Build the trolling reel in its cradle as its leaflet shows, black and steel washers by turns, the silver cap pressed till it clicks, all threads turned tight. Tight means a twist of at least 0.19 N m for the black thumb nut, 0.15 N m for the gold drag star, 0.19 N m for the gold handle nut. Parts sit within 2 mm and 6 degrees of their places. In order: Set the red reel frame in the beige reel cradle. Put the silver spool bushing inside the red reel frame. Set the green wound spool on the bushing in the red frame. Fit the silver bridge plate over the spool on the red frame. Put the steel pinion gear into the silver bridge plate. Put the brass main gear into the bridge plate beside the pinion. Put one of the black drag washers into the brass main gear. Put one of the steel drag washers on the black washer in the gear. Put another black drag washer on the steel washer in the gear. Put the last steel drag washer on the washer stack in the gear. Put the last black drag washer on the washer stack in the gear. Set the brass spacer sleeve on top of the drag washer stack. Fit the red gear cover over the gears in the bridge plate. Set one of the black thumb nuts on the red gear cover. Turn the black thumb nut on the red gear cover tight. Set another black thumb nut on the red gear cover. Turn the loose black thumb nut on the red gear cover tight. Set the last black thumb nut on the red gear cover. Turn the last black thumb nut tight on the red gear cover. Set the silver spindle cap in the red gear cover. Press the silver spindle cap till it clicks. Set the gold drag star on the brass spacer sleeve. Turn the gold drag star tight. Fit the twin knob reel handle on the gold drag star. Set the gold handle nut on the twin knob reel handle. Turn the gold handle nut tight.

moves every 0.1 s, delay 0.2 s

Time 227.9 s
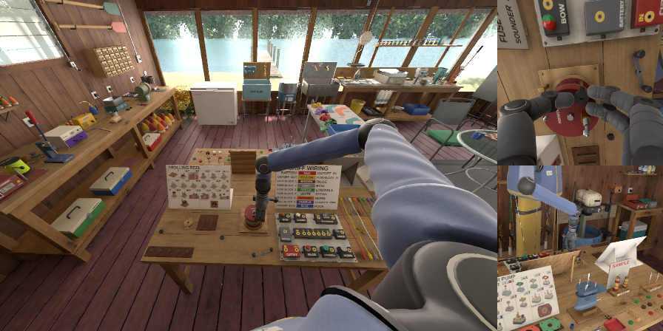C539 R519707392501600500490500400019t500479658i515520660m485520660e613572380

R499499498500452500500
R499498498500452500500t500502500i500499501m500498500
R499499498500452500500t500506500i500496501m500495500e495492503
R499498498500454500500i500495500m500495500
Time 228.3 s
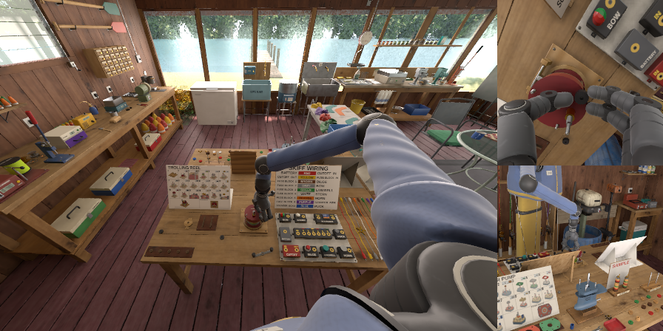C539 R518707392501600500557499418021t500477659i515521660m485521660e610568382

R499498499500480500500t500500499i500499499m500499499
R500498499500517500500t500501498i500499498m500499498
R500499499500541500500t500502498m500498498e506507497
R500499499500548500500t500504499i500497499m500496499
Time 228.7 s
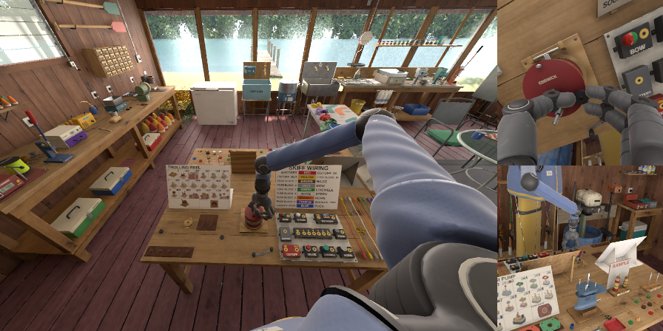C539 R518707392501600500586499449014t500481658i515518660m485518660e609564383

R500499499501548500500t500504499
R500499499501548500500i500497499
R500499499500549500500t500505498i500496499m500495498e507509496
R500499499500549500500
